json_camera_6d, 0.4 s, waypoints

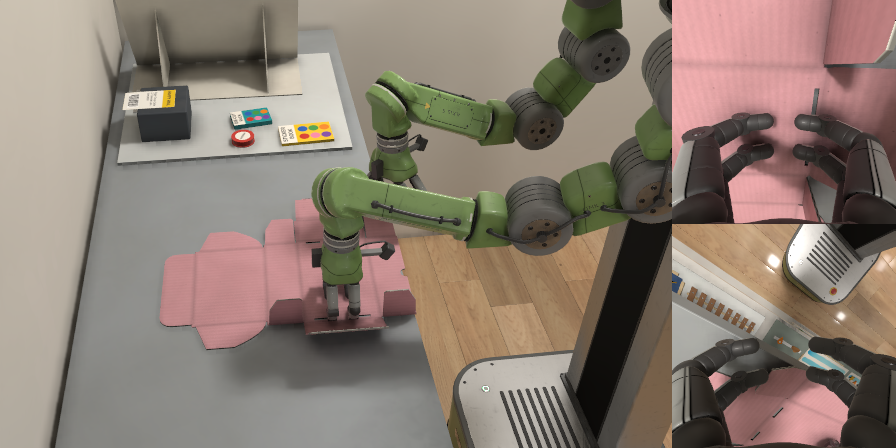R 117 -25 1562, 7 82 57, 69 38 -62, 48, tips 18 -32 131, 18 32 130, -18 32 131, -18 -25 129. L 7 146 1380, -1 77 63, 11 63 -77, 20, tips 18 17 130, 18 -18 130, -18 -18 130, -18 18 130. Base. Camera 987, 0 -77 -63
{"right": {"position": [0.117, -0.025, 1.562], "rotation": [0.725, -0.433, 0.536, 0.686, 0.376, -0.623], "gripper": 0.048, "thumb": [0.018, -0.032, 0.131], "index": [0.018, 0.032, 0.130], "middle": [-0.018, 0.032, 0.131], "ring": [-0.018, -0.025, 0.129]}, "left": {"position": [0.007, 0.146, 1.380], "rotation": [0.994, -0.061, 0.088, 0.107, 0.632, -0.768], "gripper": 0.020, "thumb": [0.018, 0.017, 0.130], "index": [0.018, -0.018, 0.130], "middle": [-0.018, -0.018, 0.130], "ring": [-0.018, 0.018, 0.130]}, "base": [0.000, 0.000, 0.000]}

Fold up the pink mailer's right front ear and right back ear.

{"right": {"position": [0.120, 0.000, 1.556], "rotation": [0.723, -0.435, 0.536, 0.687, 0.376, -0.622], "gripper": 0.048, "thumb": [0.018, -0.032, 0.131], "index": [0.018, 0.032, 0.131], "middle": [-0.018, 0.032, 0.131], "ring": [-0.018, -0.031, 0.131]}, "left": {"position": [0.011, 0.157, 1.388], "rotation": [0.995, -0.069, 0.075, 0.102, 0.627, -0.772], "gripper": 0.027, "thumb": [0.018, 0.020, 0.132], "index": [0.018, -0.023, 0.134], "middle": [-0.018, -0.020, 0.132], "ring": [-0.018, 0.018, 0.132]}, "base": [0.000, 0.000, 0.000]}
